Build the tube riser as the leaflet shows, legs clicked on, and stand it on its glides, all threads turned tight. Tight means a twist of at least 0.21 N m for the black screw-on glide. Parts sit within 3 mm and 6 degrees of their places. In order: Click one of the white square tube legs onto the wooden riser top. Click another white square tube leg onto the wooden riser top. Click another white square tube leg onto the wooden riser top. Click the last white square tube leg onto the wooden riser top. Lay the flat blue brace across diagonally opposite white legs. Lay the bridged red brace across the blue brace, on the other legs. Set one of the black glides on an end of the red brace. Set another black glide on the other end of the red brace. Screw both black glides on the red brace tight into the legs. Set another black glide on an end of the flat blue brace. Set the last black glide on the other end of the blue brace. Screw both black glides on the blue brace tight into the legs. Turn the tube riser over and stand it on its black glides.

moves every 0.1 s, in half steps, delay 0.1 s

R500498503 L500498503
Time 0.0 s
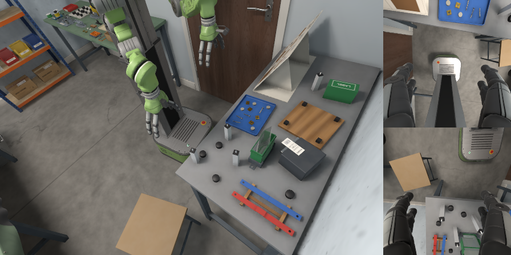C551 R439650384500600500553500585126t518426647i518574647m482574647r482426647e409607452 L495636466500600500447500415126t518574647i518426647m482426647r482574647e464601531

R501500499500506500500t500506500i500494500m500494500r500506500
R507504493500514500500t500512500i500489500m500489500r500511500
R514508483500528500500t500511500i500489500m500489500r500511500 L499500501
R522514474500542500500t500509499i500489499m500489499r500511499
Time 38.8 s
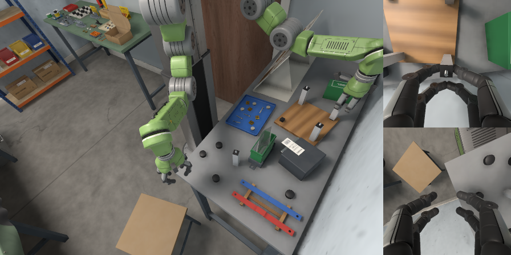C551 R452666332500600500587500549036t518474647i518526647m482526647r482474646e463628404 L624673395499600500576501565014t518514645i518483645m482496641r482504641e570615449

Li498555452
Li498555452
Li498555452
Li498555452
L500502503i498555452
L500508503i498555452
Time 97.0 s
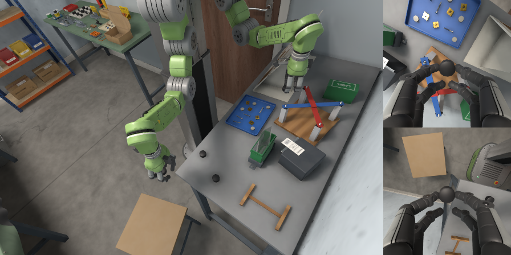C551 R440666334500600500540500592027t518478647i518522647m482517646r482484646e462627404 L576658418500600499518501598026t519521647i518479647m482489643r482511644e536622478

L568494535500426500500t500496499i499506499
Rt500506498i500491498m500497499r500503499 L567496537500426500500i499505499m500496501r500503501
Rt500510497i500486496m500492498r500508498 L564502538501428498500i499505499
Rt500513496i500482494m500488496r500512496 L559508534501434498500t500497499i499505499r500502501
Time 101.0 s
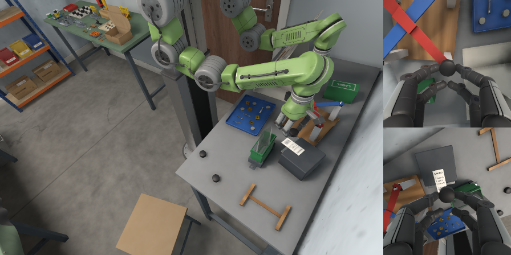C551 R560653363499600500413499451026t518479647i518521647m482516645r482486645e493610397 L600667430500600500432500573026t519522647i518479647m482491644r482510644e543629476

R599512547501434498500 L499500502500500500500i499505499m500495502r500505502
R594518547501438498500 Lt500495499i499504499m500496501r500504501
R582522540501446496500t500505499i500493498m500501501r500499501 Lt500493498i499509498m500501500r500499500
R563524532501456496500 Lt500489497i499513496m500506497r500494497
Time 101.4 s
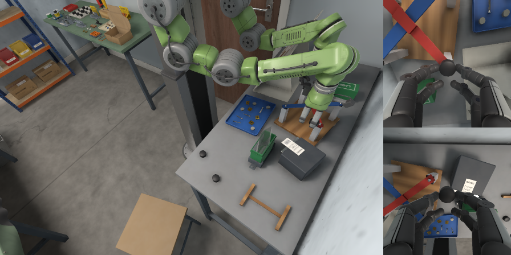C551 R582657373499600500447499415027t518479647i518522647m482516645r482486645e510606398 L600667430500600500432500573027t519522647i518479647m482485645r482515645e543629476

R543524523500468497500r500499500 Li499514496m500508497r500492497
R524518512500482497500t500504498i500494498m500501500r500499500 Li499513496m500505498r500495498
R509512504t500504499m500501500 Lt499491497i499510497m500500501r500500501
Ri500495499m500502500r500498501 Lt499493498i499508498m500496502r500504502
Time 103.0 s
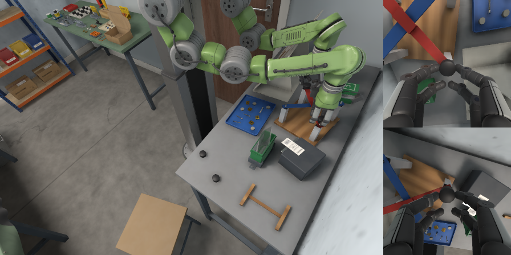C551 R588662376500600500460500408026t518479647i518521647m482515645r482487645e514605398 L600667430500600500432500573026t519522647i518479647m482491643r482510643e543629476

R499502502i500487495r500504498 Lt500495499i499505499m500494502r500506502
R499508502t500507498i500490497m500501500r500499500 Li499505499
R497512500498498499500t500506498i500492497m500504501r500496501 Lt500496499i499504499m500497501r500503501
R496514502t500505499i500493498m500505502r500495502 Li499504499r500502501
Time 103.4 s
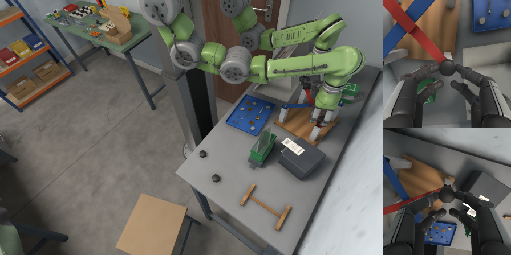C551 R588664376500600499461500408026t518479647i518521647m482512644r482489644e514606399 L600667430500600500432500573027t519522647i518479647m482485645r482515645e543629476

R498514503t500504499i500494499m500504502r500496502 Li499505498
R499512502t500505499i500492498m500501501r500499501 Lt500495499i499506499
R497510500 Li499506499
R497508500501500498500t500505499i500493498m500501500r500499500 L499500502t500494498i499506498m500501499r500499499
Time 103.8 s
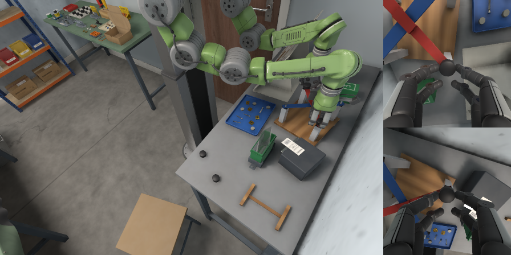C551 R588666376501600499461499408027t518479647i518522647m482516646r482486646e513607399 L600667430500600500432500573027t519522647i518479647m482484646r482516646e543629476

Rt500504499i500494498m500502500r500498500 Lt500495498i499506498
R497502500 Li499505499m500499500r500501500
Rt500503499i500495498m500502500r500498500 Lt500494499i499507499m500501500r500499500
Ri500495499 Lt500491497i499513496m500506498r500494498
Rt500504499i500493499m500499500r500501500 Lt500486495i499519493m500513495r500487495
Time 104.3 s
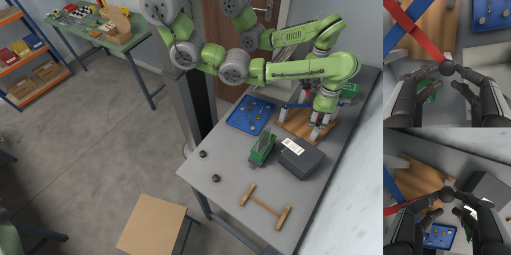C551 R588667376501600499461500408027t518479647i518522647m482518646r482484646e513608399 L600667430500600500432500573027t519521647i518478647m482485645r482516645e543629476

R499500502500506500500t500508497i500488497m500494498r500506498 L500500500500506500500t500489496i499516495m500508497r500492497
R503500507502542501500t500511496i500483494m500489496r500511496 L502500497500544500500t500491498i499512497m500501500r500499500
R508500510502586501500t500510497i500485495m500492497r500508497 L506500492500590500500t500493498i499509498m500495502r500505502
R512500511502610501500t500508497i500487496m500498499r500502499 L505500486500618500500t499495498i499508498m500494502r500506502
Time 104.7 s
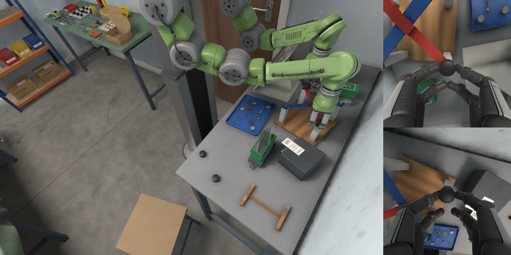C551 R588667377501600500444500417026t518479647i518521647m482511643r482490643e514608399 L600667430500600500448500585026t519521647i518478647m482492643r482508643e544628476

R513500509502616501500t500506498i500490497m500504501r500496501 L501500484499624502500t499496499i499507498m500494502r500506502
R514500508500618500500i500492498m500506502r500494502 L497500483500624500500t499497499m500495502r500505502
R517500504500618500500t500505499i500493498m500506502r500494502 L494500484500624500500i499506498m500496501r500504501
R516500499500618500500t500507498i500489497m500500501r500500501 L489500485500624500500i499506499m500497501r500503501
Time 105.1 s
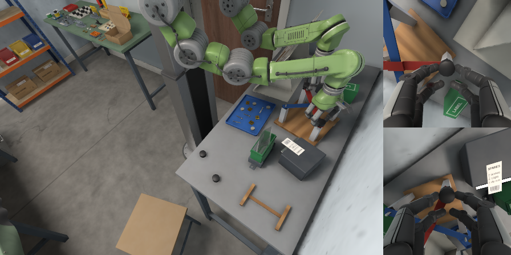C551 R591667379500600500401500484026t518479647i518521647m482513644r482488644e517608399 L601667426500600500532500595027t518521647i518477647m482486645r482515645e545625474

R515500496500618500500t500511497i500483495m500494498r500506498 L486500488500626500500
R513500492500618500500t501512496i500482494m500491497r500509497 L482500490500624500500t500495498i499510497m500502499r500498499
R511500491501618498500t501510497i500484495m500495498r500505498 L481498492500624500500t500494498i499513496m500505498r500494498
R509500487501618498500t501508498i500488497m500502501r500499501 L481498496500626500500i499513496
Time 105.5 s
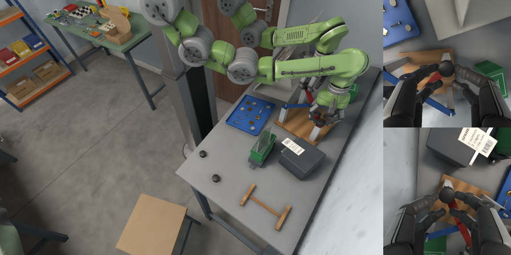C551 R595667378500600500416500554026t518479647i518521647m482510643r482492643e520607398 L599667424500600500589500546027t518520646i518477647m482484646r482517646e544623474

R506500485500618500500t500506498i500490497m500506502r500495502 L479498502499626502500t500491497i499516495m500507498r500493498
R503500482500618500500t500505498i500492498m500507502r500493502 L478498507499624502500i499515495
R498500482498618499500t500504499i500493498m500506502r500494502 L479498509500624500500t500492498i499513497m500502500r500499500
R494500484498618499500i500494498r500495501 L484498513500624500500t500493498i499510497m500497501r500503501
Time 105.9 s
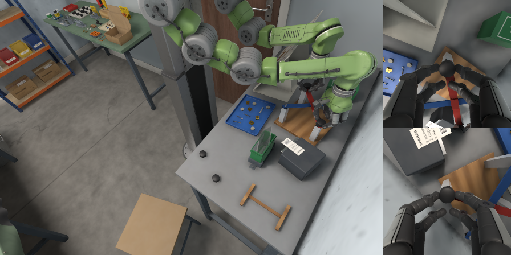C551 R597667375500600500483500599026t518479647i518522647m482513644r482489644e522607396 L595667423500600500592500461026t518521647i518479647m482491643r482509643e541621476

R492498484500618500500t500505499i500491498m500500501r500499501 L486498517500624500500t500494499i499507498m500495502r500505502
R489500485501618498500t500509497i500487496m500495498r500504498 L489498519500624500500t500495499i499506498m500494502r500506502
R485500487501618498500r500506498 L493500520500624500500i499505498
R482500490500618500500t500508498i500489497m500497499r500503499 L498500520500624500500t500495499i499504499m500496501r500504501
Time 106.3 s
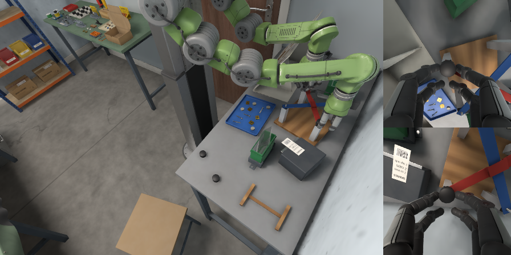C551 R595667371500600500569500572026t518479647i518521647m482513645r482488644e521608395 L593667427500600500518500402027t518522647i518479647m482487645r482514645e537617480

R480498493500618500500t500507498i500490497m500501500r500500501 L501500520500626500500i499503499
R480498498498618499500t500506498i500491498m500503501r500497501 L505500521500626500500i499503499
R480500501498614499500t500505498i500492498m500504501r500496501 L507500517502622501500t500496498i499503499m500498500r500502500
R483500503500600500500t500504499i500493498m500504501r500496501 L510498514502604501500i499503499
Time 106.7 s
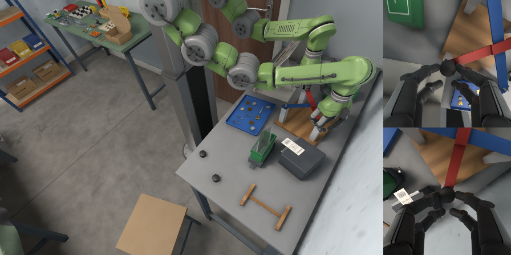C551 R592667370500600500600500507026t518479647i518522647m482513644r482489644e519611395 L593667430500600499444500417027t519522647i518479647m482484646r482516646e536614482

R487498505500582500500t500505499m500502501r500498501 L509498509500584500500t500496499i499503499
R488498506500570500500t500508498i500488497m500497499r500503499 L510498507500574500500t500493498i499508498m500503499r500497499e504482498
R491500506500554500500t500512496i500483495m500491497r500509497 L507498505500558500500t500488496i499515495m500511496r500489496
R495500504500530500500t500511496i500484495m500492497r500508497e500500500 L502498504500532500500t500482493i499524490m500519492r500481492e503472500
